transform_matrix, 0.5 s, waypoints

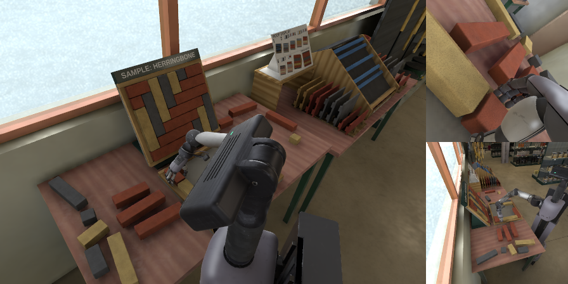R 374 -397 846, 1 -1 -100, 48 88 0, 61, tips 12 3 104, 18 77 106, 3 76 105, -11 76 102. Base. Camera 56 273 1720, 19 -73 -66, -95 -30 6
matrix: -0.879 0.477 0.008 0.374 0.477 0.879 -0.006 -0.397 -0.010 -0.002 -1.000 0.846; gripper: 0.061; thumb: 0.012 0.003 0.104; index: 0.018 0.077 0.106; middle: 0.003 0.076 0.105; ring: -0.011 0.076 0.102
base: 0.000 0.000 0.000

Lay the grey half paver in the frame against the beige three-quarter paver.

matrix: -0.877 0.481 0.010 0.384 0.481 0.877 -0.006 -0.376 -0.011 0.000 -1.000 0.887; gripper: 0.072; thumb: 0.012 -0.004 0.104; index: 0.018 0.081 0.105; middle: 0.003 0.081 0.105; ring: -0.011 0.081 0.102
base: 0.001 0.000 0.000
